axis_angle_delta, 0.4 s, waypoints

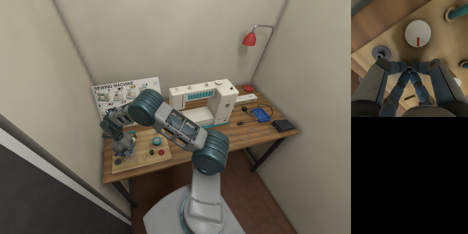R 528 188 751, -4 -5 -100, 8 -100 5, 12, tips 0 -19 157, 18 0 158, 0 12 159, -11 0 158. Base. Head -26 47. Camera 11 128 1533, 61 -30 -74, -44 -90 0

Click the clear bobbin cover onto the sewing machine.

position: -0.1 0.1 0.1; rotation: 0.77 0.50 0.41 0.3; gripper: 0.0; thumb: 0.0 0.7 -0.4; index: -1.3 0.0 -0.7; middle: 0.0 -1.4 -0.9; ring: 1.4 0.0 -0.7
base: 0.0 0.0 0.0
